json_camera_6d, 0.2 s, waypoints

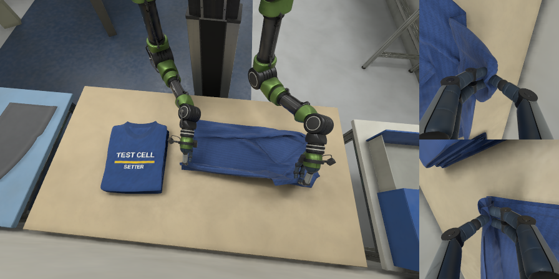R -107 105 920, -6 77 63, 11 -63 77, 0, tips 0 -8 143, 12 9 145, -12 9 145. L 361 161 780, -6 74 66, -11 66 -75, 1, tips 0 8 142, 12 -11 145, -12 -9 145. Base. Camera 942, 1 -39 -92
{"right": {"position": [-0.107, 0.105, 0.920], "rotation": [-0.992, -0.116, 0.043, 0.107, -0.625, 0.773], "gripper": 0.000, "thumb": [0.000, -0.008, 0.143], "index": [0.012, 0.009, 0.145], "middle": [-0.012, 0.009, 0.145]}, "left": {"position": [0.361, 0.161, 0.780], "rotation": [0.992, 0.119, -0.044, -0.111, 0.657, -0.746], "gripper": 0.001, "thumb": [0.000, 0.008, 0.142], "index": [0.012, -0.011, 0.145], "middle": [-0.012, -0.009, 0.145]}, "base": [0.000, 0.000, 0.000]}

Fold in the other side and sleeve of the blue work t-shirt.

{"right": {"position": [-0.107, 0.105, 0.920], "rotation": [-0.992, -0.116, 0.043, 0.107, -0.625, 0.773], "gripper": 0.000, "thumb": [0.000, 0.001, 0.138], "index": [0.012, 0.002, 0.142], "middle": [-0.012, 0.001, 0.142]}, "left": {"position": [0.361, 0.160, 0.781], "rotation": [0.992, 0.120, -0.042, -0.111, 0.657, -0.746], "gripper": 0.000, "thumb": [0.000, -0.001, 0.138], "index": [0.012, -0.003, 0.142], "middle": [-0.012, -0.003, 0.142]}, "base": [0.000, 0.000, 0.000]}
